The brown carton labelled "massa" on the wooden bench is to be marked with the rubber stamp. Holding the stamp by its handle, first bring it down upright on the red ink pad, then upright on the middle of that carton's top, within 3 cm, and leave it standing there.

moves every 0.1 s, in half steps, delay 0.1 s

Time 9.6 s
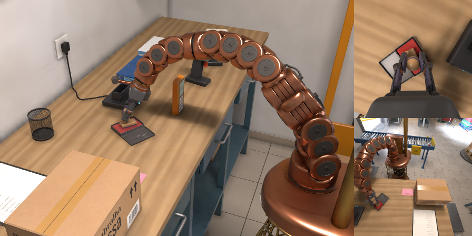C534 R452712576457590495489500599028e531633558

R499424482
R496414466499498498500
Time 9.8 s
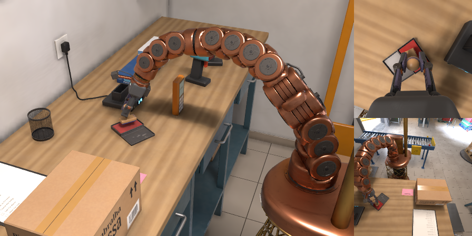C534 R452706575456590496489500599028e532630558

R494410445499496498500
R489412430500494500500
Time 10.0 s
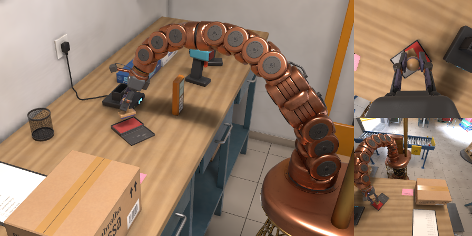C534 R452696570457590495489500599028e533625555

R490420417498494501500
R488430410498492501500
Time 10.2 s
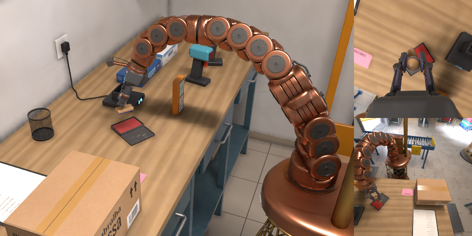C534 R451687563457590495487500599028e534619550

R488440403499492498500
R486446398499492498500
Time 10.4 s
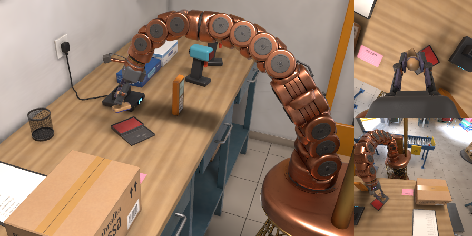C534 R450680553457590493484500599028e534614545

R487452395500494500500
R487458393498494501500
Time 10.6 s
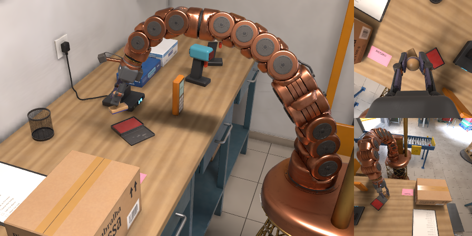C534 R448675542458590492482500598028e534610538

R489464393498492501500
R486468391498492501500
